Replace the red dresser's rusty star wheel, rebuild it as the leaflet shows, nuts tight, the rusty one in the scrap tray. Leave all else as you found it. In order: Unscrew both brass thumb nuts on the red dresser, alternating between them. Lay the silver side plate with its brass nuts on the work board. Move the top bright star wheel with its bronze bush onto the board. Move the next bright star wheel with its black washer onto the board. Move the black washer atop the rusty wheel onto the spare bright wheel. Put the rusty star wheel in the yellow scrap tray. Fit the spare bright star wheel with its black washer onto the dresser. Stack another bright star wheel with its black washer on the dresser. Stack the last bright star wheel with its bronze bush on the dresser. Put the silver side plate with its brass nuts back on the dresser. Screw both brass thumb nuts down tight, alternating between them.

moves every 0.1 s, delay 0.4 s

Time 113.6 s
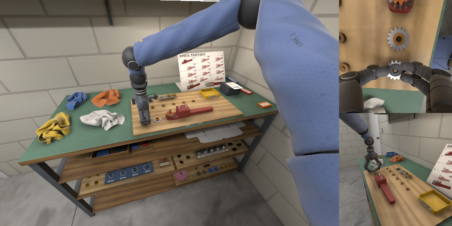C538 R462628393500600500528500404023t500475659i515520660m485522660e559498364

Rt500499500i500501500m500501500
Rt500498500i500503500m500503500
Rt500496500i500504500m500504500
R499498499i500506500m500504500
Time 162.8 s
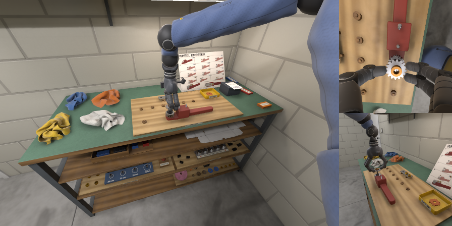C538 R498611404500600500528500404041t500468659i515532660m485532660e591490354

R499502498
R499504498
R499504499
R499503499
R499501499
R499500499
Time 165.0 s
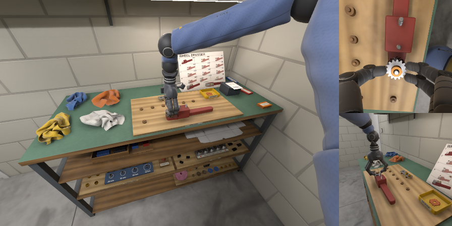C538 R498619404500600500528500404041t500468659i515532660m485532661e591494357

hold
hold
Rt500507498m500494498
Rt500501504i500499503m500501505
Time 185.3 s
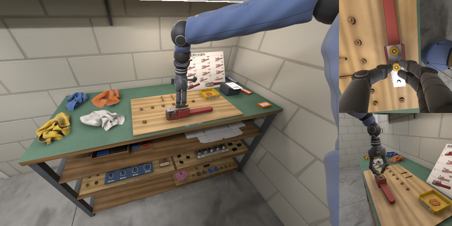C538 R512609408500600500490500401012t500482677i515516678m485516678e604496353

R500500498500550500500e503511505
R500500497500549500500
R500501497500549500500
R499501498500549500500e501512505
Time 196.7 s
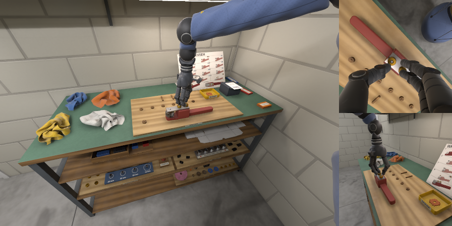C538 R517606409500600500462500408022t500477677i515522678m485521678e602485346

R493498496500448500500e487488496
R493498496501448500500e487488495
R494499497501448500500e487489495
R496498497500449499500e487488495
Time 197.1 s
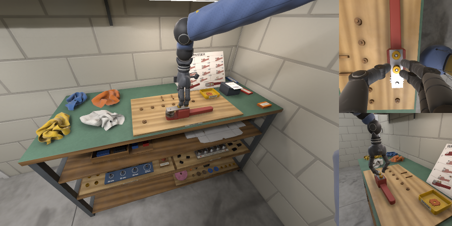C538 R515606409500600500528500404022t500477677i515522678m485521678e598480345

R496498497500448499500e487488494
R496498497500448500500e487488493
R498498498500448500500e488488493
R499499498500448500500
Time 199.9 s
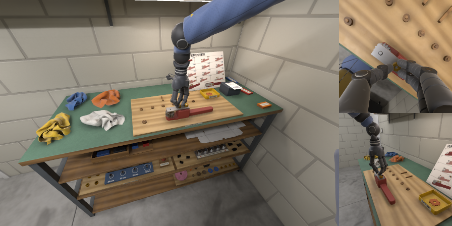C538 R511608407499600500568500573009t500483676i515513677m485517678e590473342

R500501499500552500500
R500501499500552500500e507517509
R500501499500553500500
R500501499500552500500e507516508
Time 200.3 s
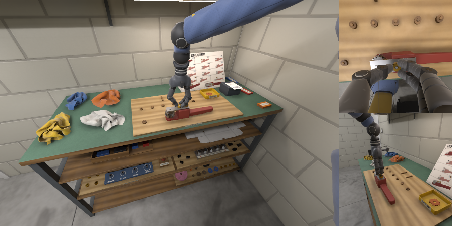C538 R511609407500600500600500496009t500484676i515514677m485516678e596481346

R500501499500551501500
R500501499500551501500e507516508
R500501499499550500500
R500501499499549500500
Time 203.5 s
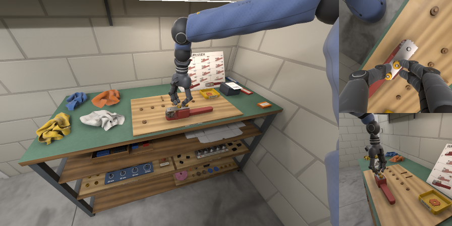C538 R513606407500600500418500557019t500479676i515519677m485521678e604494352

R503498501500454499500e500498499
R503499501500456500500
R504499502500457500500
R504498501501455500500e497491495
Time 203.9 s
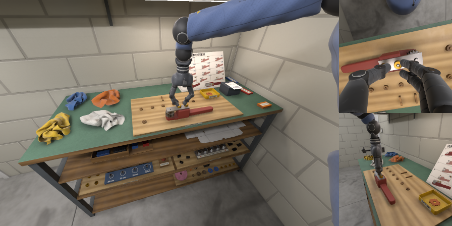C538 R514606407500600500402500481022t500477677i515521678m485521678e603488349

R504498501501452500500e495488493
R504497501500453499500e495489494
R505498501500452499500e495491495
R504499501500452500500e496490494
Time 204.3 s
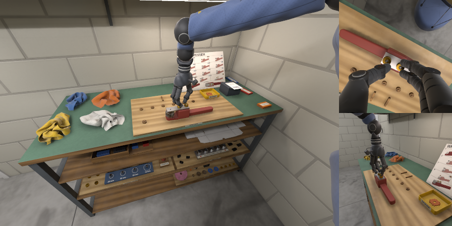C538 R516606408500600500428500431022t500477677i515521678m485521678e603488348

R504499500500451500500e495489494
R504498500501450500500e494489494
R504498500501450500500e494489494
R504499499500450499500e493489494
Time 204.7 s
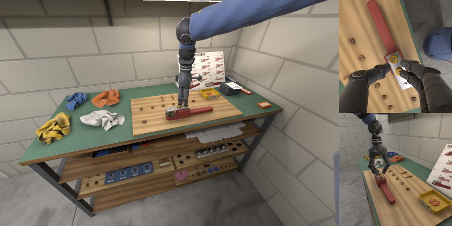C538 R518605409500600500491500400022t500477677i515521678m485521678e601482345

R503498499500450499500e491489494
R501498499500451500500
R501498499500450500500e490488493
R502498499500448500500
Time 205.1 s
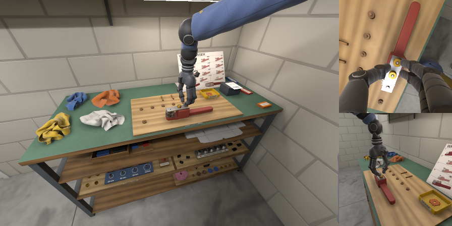C538 R520606410500600500560500420022t500477677i515521678m485521678e598476341

R500498498500448500500
R499499498501449500500e486488494
R500502498501451500500
R500503498500452499500e495498500
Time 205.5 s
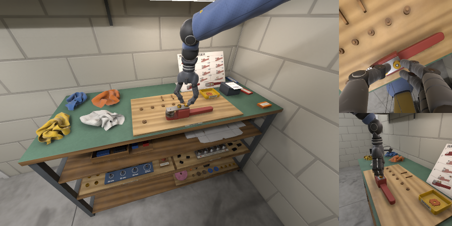C538 R521606410500600500600500491022t500477677i515521678m485521678e593469337

R501505498500452499500e501506505
R501506498500452500500t500501500e503507506
R501504498500464500500t500506500i500495500m500496500e504507506
R499501498500483500500e506509506
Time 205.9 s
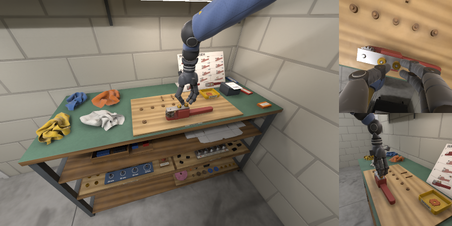C538 R522606410500600500579500561022t500477677i515521678m485521678e588465335

Rt500506500m500496500
Rt500500499i500501500m500496500
Rt500503499i500498500m500499500
Rt500507497i500495498m500497498
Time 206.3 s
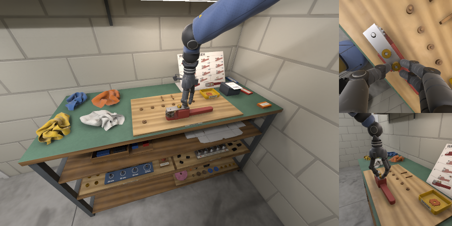C538 R522609409500600500535500594020t500479677i515520678m485521678e589466336

Rt500509497i500493498m500496498
Ri500494498
hold
hold
R498499500500522500500e526529518
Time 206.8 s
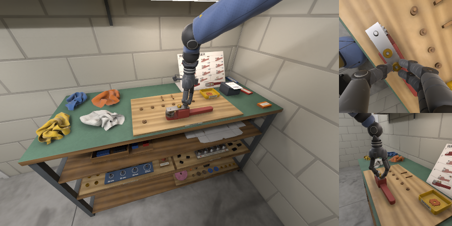C538 R522609409500600500532500595013t500482677i515517678m485517678e590467336

R498499500500544500500e545554530
R501500501500552500500t500503499i500498499m500495498e537550525
R500500500500552500500
R499500499500550500500i500502501m500496499
R499501500500550500500i500500501m500499500
R500501500500551500500i500499500e504514508
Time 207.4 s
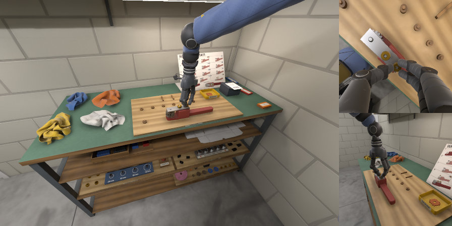C538 R522609410500600500559500581009t500485676i515514677m485519678e600478342

R500501500500551500500t500504499m500498500
R500501499500549500500
R501501499500548500500e502509505
R501501499499545500500e499504503
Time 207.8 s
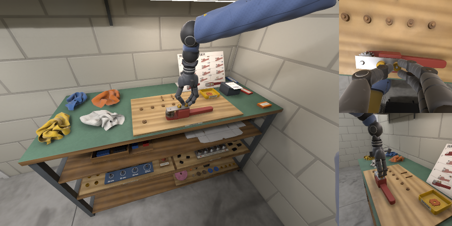C538 R521608410499600500598501520009t500484676i515515677m485517677e606487346

R500501499500546500500
R500501499500548500500
R501501499500549500500e505514507
R501501499500550500500
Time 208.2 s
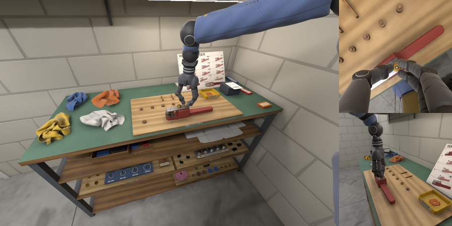C538 R521608410500600501587501451009t500484676i515514677m485516677e608491348

R500501498500550500500e505513505
R500501498500550500500
R500501498500550500500
R500501498500550501500e505513505
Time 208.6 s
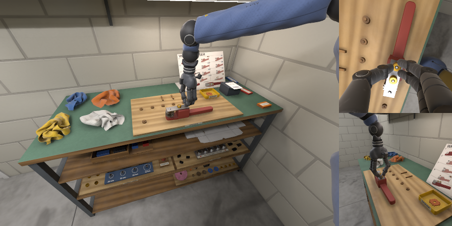C538 R522608411500600500535500406008t500484676i515514677m485516677e609494349

R500501498500549501500
R500501498500550500500
R499501498500550500500e503512505
R499501498500549500500
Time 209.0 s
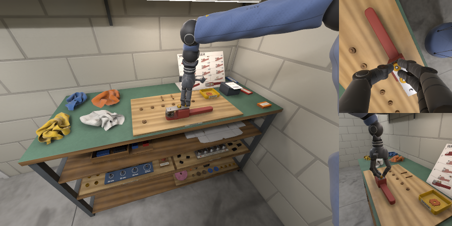C538 R523608411500600500463501407008t500484676i515514677m485516677e611499351

R499501498500548500500e503510503
R499501498500546500500e499497499
R499501498500545500500e499495498
R499501498500547500500
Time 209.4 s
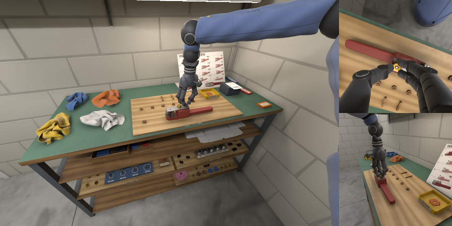C538 R523608410500600500407500463008t500484676i515514677m485516678e614504353

R499501499500549501500e504510503
R499501499501547501500
R499501499501545500500e498496499
R498501499500546500500e496494499
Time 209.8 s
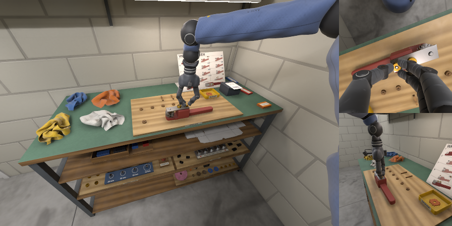C538 R523608410500600500402500521008t500485676i515514677m485516678e613503352

R498501499500548500500
R499500499500545500500i500499500m500498499e502509503
R500499499500527500500t500501499i500501500m500500499e500501500
R500497499500506500500t500496500i500505501m500503500e497489496
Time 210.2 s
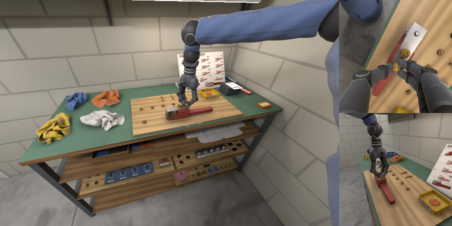C538 R522608409500600500444500583008t500485676i515514677m485516678e613503352

R500495499500484500500t500493501i500507501m500505501e495483494
R500493499501468500500t500493501i500507501m500505501e496484493
R501493500501459500500e497489495
R501493500500454500500t500498500e497490496
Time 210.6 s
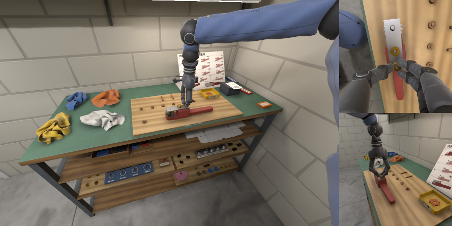C538 R522608409500600500491500600009t500484676i515514677m485516677e613502352

R500495499500452499500e495491497
R498497500500450499500e494491497
R497498500500450499500
R497498499500450500500e494491497
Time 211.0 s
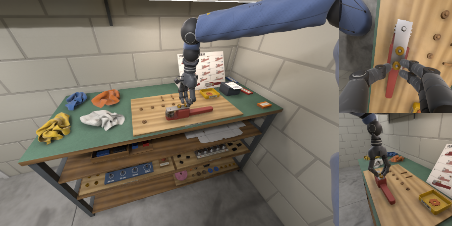C538 R523606409500600500446500584022t500477677i515521678m485521678e611495349

R496498499500451500500
R496498499500452500500
R494499499500454500500
R494499499500456499500
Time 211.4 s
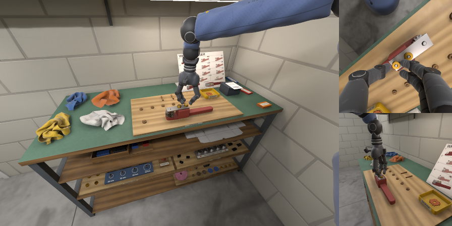C538 R522605410500600500406500534022t500477677i515522678m485522678e609492348

R493498498501454499500
R492498498501450500500
R492498497500448500500e489490498
R491499497500448500500e486487497
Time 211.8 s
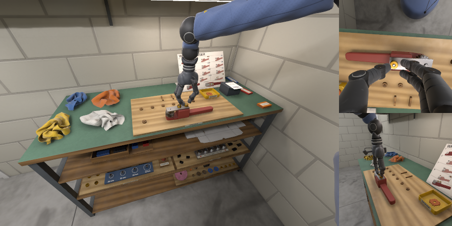C538 R521605410500600500410500457022t500477677i515522678m485522678e605487346

R491498497500448499500e486487497
R492499497500449499500e487489497
R492499497500448500500e487488496
R492498497500448500500e487488495
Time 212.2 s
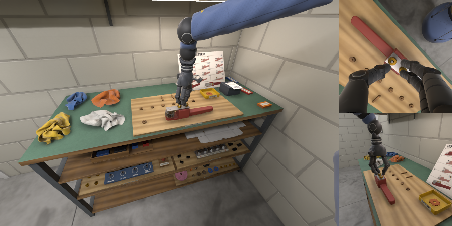C538 R518605409500600500453500412022t500477677i515522678m485522678e602484345

R492498497500448500500e486488495
R493498497500449500500e486488495
R494498497500448500500e487488494
R495499496501449500500e487488494
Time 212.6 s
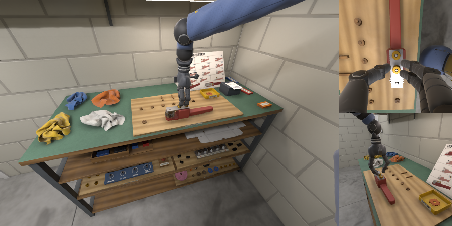C538 R514606408500600500537500407022t500477677i515522678m485522678e594476343

R496498497501448500500e487488493
R497498497500448500500e486488493
R498498497500448500500
R499500498500449500500
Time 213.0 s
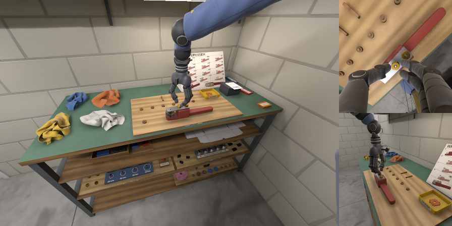C538 R512605408500600500591500459022t500477677i515522678m485522678e588469339

R500502498500450499500
R500504498500452499500
R500505498500453500500e496500502
R501505498500453500500t500501500i500499500m500499500e503506505
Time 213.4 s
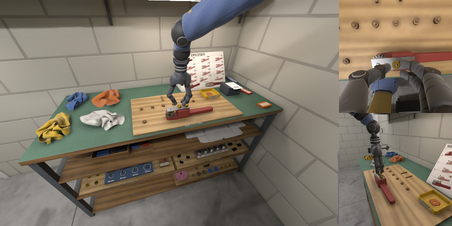C538 R511605407500600500594500534022t500477677i515522678m485522678e582464336

R501504499500464500500t500505500i500495500m500495500e506508507
R500502499500483500500e507509507
Rt500505500i500495500m500495500
Rt500501500i500495500m500495500
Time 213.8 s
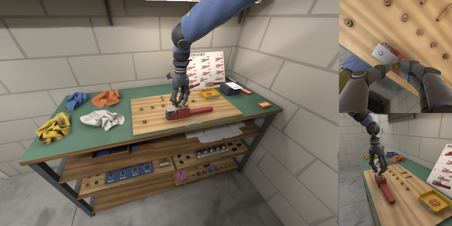C538 R512608406500600500549500587022t500477677i515522678m485522678e580462335

Ri500500499m500495500
Rt500503499i500498499m500498499
Rt500507497i500496498m500497498
Rt500509497i500494499m500496498
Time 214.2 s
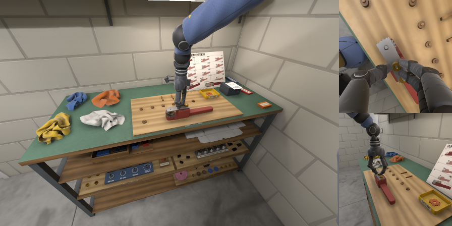C538 R512609406500600500527500596014t500481677i515518678m485517678e581464336

hold
Rt500505498i500497499m500497499
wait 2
R498499499500521500500i500496499e524525517
R498499499500542500500e533535523
R500501500500551500500m500495498
R498500499500551500500t500502500i500499500
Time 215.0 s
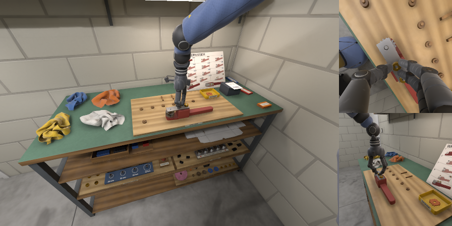C538 R512609406500600500527500596012t500482676i515517678m485516678e581464336

R498500499500552500500i500501500
R499501500500551500500t500503499i500499499m500497499e509517511
R499501500500552500500
R499501500500552500500t500503499
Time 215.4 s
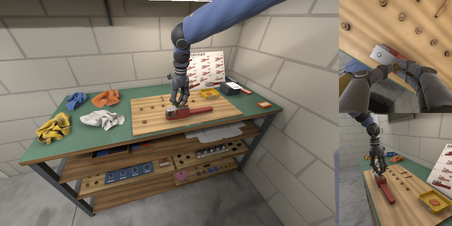C538 R511608407500600500576500565008t500484675i515514677m485515678e590473342

R500501500500552500500e508517509
R500501499500552500500
R500501499500552500500
R500501499500551500500e508516508
